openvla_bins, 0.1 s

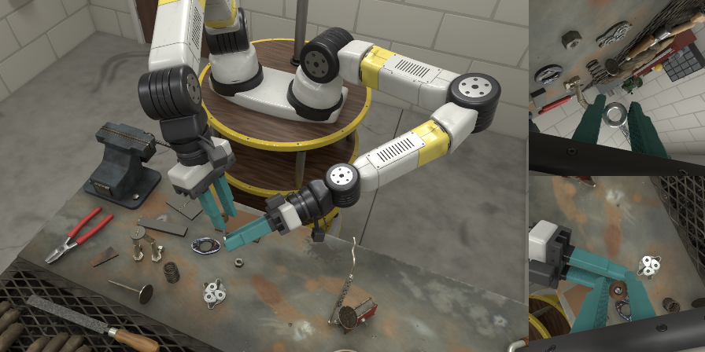R -76 75 767, 25 77 59, -59 61 -54, 24. L -69 136 840, -89 44 -7, 11 7 -99, 30. Camera 1722, 0 -65 -76

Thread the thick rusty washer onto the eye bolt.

128 129 129 128 128 128 0 128 128 128 128 128 128 0
